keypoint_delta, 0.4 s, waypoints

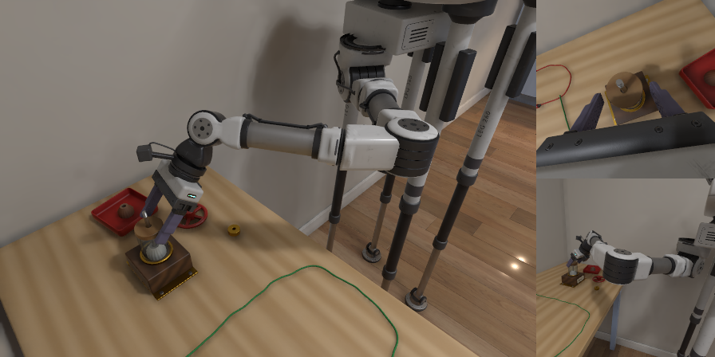R -235 513 504, -53 76 -36, -56 0 83, 76. Base. Camera 1502, -1 62 78, 100 2 0

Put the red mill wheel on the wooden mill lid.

R536452544481499524513499487 B500500500
